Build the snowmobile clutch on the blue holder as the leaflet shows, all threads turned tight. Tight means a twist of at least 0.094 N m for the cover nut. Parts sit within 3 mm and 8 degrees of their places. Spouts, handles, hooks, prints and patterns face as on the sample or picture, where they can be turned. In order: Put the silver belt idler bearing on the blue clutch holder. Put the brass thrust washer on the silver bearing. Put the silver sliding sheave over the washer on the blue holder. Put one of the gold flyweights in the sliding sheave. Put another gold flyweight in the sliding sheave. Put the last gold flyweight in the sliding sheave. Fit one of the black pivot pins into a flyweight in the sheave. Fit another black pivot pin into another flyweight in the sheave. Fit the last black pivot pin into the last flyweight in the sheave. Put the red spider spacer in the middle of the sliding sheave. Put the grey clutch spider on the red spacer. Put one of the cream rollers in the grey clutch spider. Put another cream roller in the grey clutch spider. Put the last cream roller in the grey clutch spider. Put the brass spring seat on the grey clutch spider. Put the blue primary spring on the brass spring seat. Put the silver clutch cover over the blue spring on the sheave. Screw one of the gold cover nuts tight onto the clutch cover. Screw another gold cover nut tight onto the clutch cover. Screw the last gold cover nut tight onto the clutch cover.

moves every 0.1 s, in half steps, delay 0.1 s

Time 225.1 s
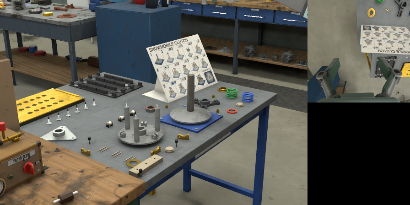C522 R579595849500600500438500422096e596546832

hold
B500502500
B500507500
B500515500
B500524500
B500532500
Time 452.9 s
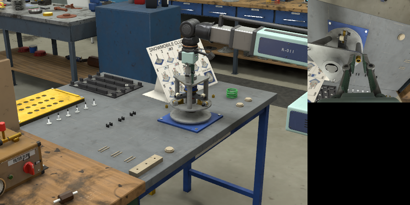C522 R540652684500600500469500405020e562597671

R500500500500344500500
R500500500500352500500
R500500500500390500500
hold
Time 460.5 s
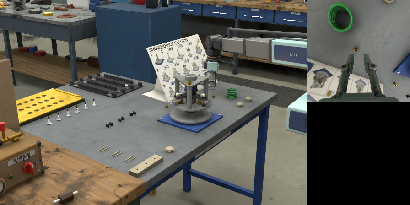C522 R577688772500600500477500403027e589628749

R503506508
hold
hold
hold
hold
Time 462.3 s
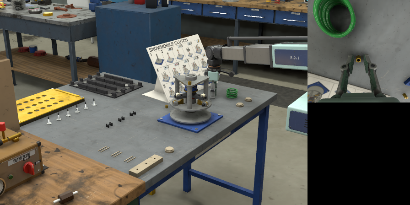C522 R578701773500600500473500404027e590639752

R500500500500500500473
hold
hold
hold
hold
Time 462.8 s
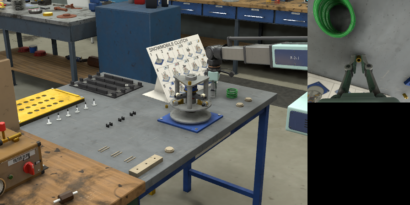C522 R578701773500600500473500404012e590639752

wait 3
R499482498
R499464496500496500500
R495440484500482500500
R491426466500466500500
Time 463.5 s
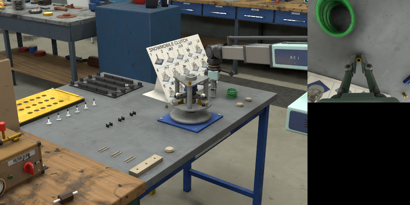C522 R578699773500600500473500404012e590638751

R484418444500444500500
R480414425500424500500
R475408406500406500500
R472404395500394500500
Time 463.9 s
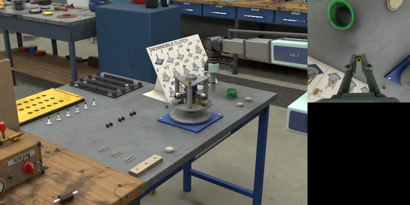C522 R576687766500600500497500400012e588627744

R469400388500386500500
R469402385500382500500
R468404383500380500500
R468406383500380500500
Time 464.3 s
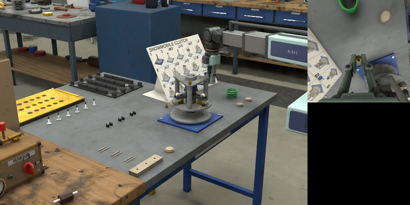C522 R572672749500600500553500415012e585614728

R468412383500380500500
R468416383500382500500
R469426388498386501500
R472438395498392501500
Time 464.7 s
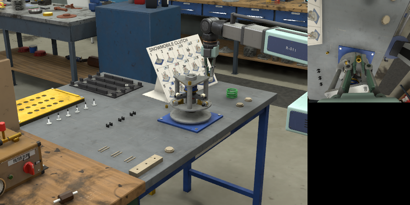C522 R567657731500600501594500465012e582602711

R475454408499406498500
R478468423500420500500
R482480441499440498500
R488490459500456500500
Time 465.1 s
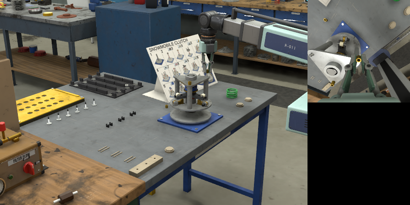C522 R562649716500600501598500518012e579594697

R493496475500474500500
hold
R499500496
hold
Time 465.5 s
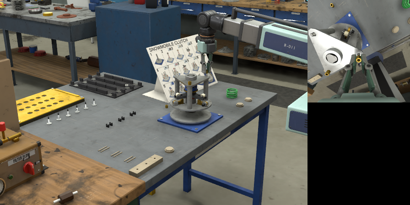C522 R561648710500600501593500536012e579593692

hold
R500504500
R502508499
R502512499
R502512499
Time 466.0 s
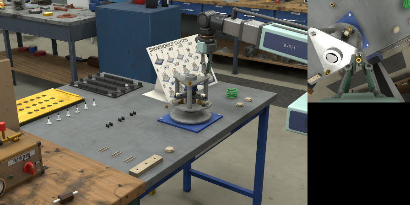C522 R561648710500600501593500537012e579594692

R502510499
R500510500
R500510500
R500508500
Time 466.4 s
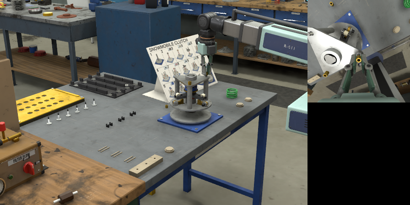C522 R561650710500600501593500537012e579595692

R499508498
R502506499500508500500
R499504498501548502500
R499504498500594500500
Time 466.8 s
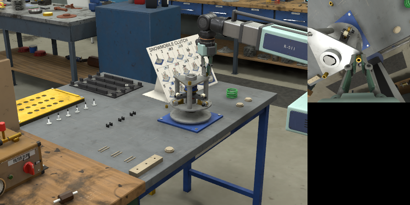C522 R561651710500600501593500536012e579596692

R499504498500634500500
R499504498500654500500
R499504498500660500500
R500504500500662500500
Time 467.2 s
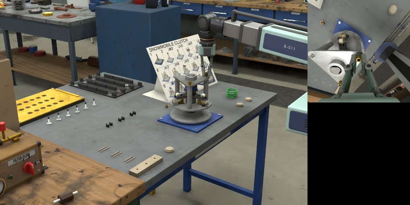C522 R561651710500600501598500480012e579596692

R500504500500662500500
R500504500500664500500
R500504500500664500500
R502504499500664500500
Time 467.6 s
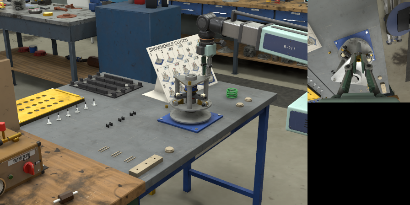C522 R561651710501600501548500413012e578596692

R502504499500664500500
R502504499500664500500
R502504499500664500500
R502504499500664500500
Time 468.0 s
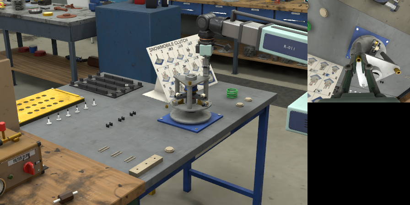C522 R561651710501600500464500407012e578596693

R502504499500664500500
R502504499500664500500
R500504497500664500500
R500504497500664500500
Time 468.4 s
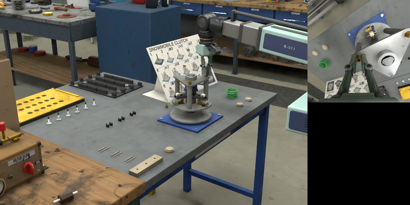C522 R561651710501600499405500467012e578596693

R500504497500664500500
R500504497500664500500
R500504497500664500500
R500504497500664500500
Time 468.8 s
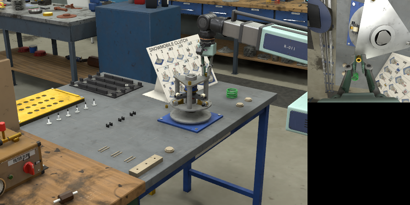C522 R561651710500600499414500551012e579596693

R500504497500664500500
R500504497500662500500
R499504498500662500500
R499504498500656500500
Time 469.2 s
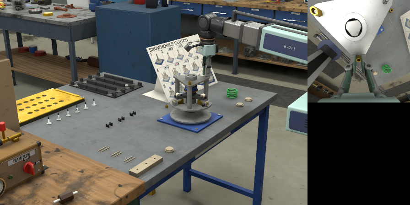C522 R561651710499600500484500599012e579596693

R499504498500616500500
hold
hold
R499504498500510500500
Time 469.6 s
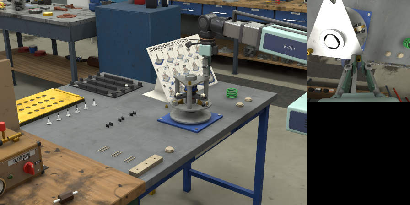C522 R561651710499600500550500587012e579596692

hold
hold
hold
R500500500
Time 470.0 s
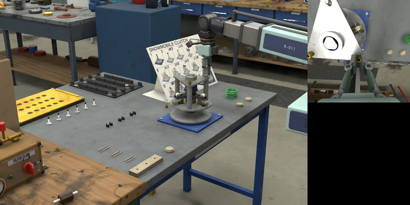C522 R561651710499600500554500584012e579596692

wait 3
R500500500500500500510
R500500500500500500508
hold
hold
R500500500500496500500
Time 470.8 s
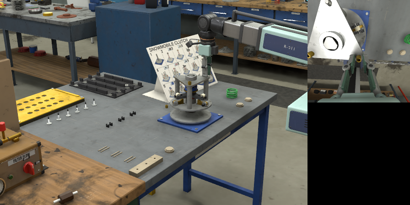C522 R561651710499600500554500584020e579596692

R500500500500462500500
R499500498499414498500
R499500498499372498500
R500500500499350498500
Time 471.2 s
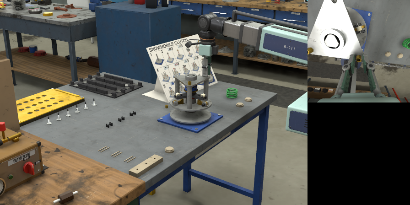C522 R561651710499600500540500592020e579596692

R500500500500342500500
R500500500500338500500
R500500500500338500500
R500500500500336500500
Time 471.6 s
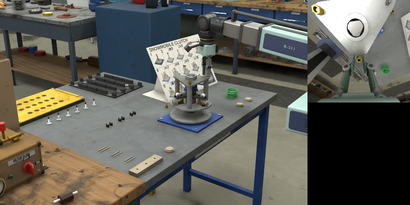C522 R561651710500600500460500592020e579596693

R500500500500338500500
R500500500500338500500
R500500500500338500500
R500500500500338500500
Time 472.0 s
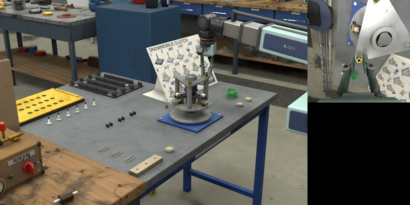C522 R561651710500600500404500528020e579596692

R500500500500336500500
R500500500500336500500
R500502500500336500500
R500502500500338500500
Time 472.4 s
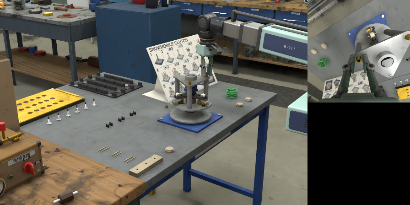C522 R561651710500600500417500445020e579596692

R500500500500338500500
R500500500500338500500
R500500500500338500500
R500500500500338500500
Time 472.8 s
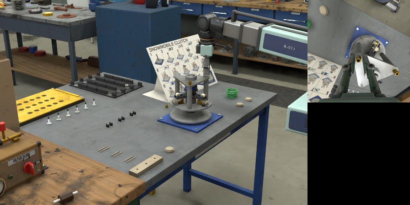C522 R561651710500600500489500401020e579596692

R500500500500338500500
R500500500500338500500
R500500500500336500500
R500500500500340500500
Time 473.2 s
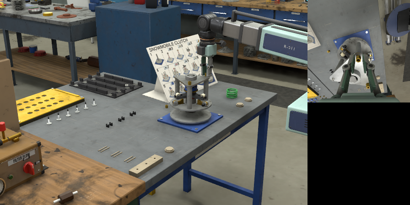C522 R561651710500600500569500427020e579596692

R500500500500376500500
R500500500500424500500
hold
hold
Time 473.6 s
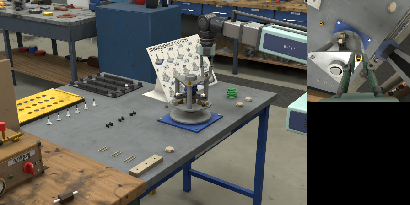C522 R561651710500600500600500491020e579596692

hold
hold
R500500500500500500480
hold
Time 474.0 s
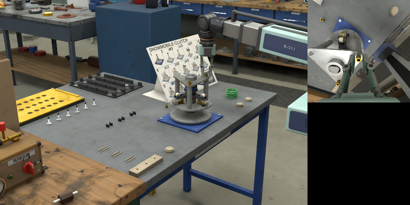C522 R561651710500600500600500496020e579596692

hold
hold
hold
hold
R500500500500548500500
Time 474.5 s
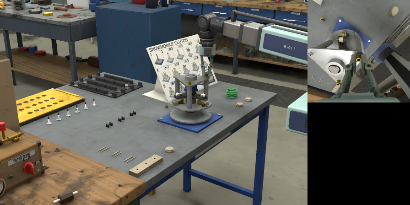C522 R561651710500600500600500496012e579596692

R500500500500598500500
R500500500500640500500
R500500500500656500500
R500500500500660500500
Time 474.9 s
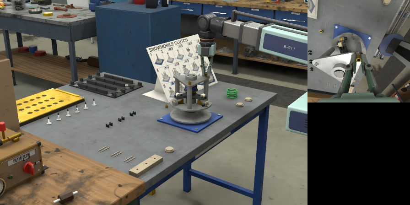C522 R561651710500600500591500459012e579596692

R500500500500662500500
R502500499500662500500
R502500499500662500500
R502500499500662500500
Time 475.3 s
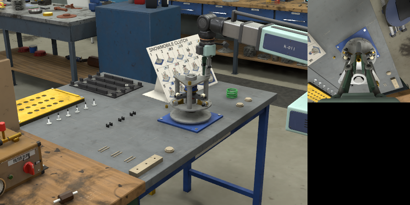C522 R561651710500600500528500404012e579596692

R502500499500662500500
R502500499500662500500
R502500499500662500500
R502500499500664500500
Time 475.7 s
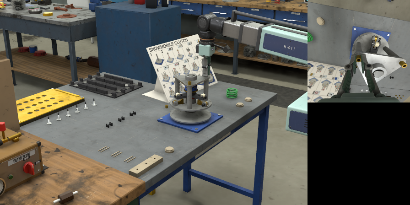C522 R561651710500600500445500417012e579596692

R500500497500664500500
R500500497500664500500
R500500497500662500500
R500500497498662501500
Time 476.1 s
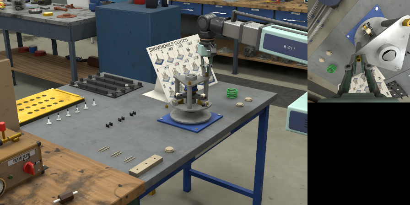C522 R561651710500600501401500489012e579596692

R500500497498662501500
R500500497498662501500
R500500497498662501500
R499500498498662501500
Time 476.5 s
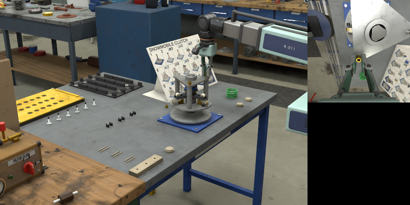C522 R561651710500600500428500569012e579596692

R499500498498664501500
R499500498500664500500
R499500498500656500500
R499500498500614500500
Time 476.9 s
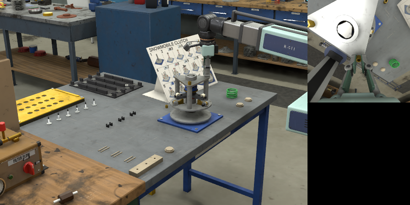C522 R561651710500600500506500600012e579597693

R499500498500566500500
hold
hold
hold
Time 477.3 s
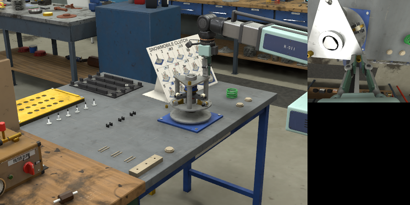C522 R561651710500600500553500585012e579597692

hold
R500500500500500500510
R500500500500500500508
hold
hold
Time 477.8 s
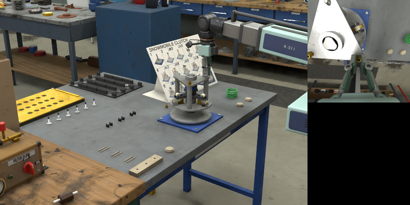C522 R561651710500600500554500584015e579597692

R500500500500492500500
R500500500500452500500
R500500500500404500500
R500500500500366500500
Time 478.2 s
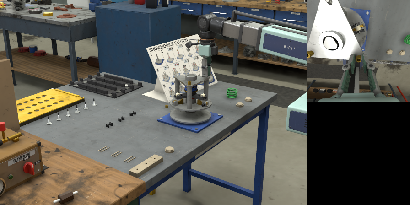C522 R561651710500600500549500587020e579597692

R500500500500348500500
R500500500500340500500
R500500500500338500500
R500500500500338500500
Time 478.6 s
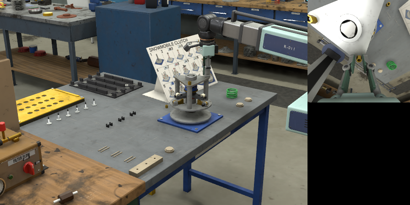C522 R561651710500600500477500597020e579597692

R500500500500338500500
R500500500500338500500
R500500500500338500500
R500500500500338500500
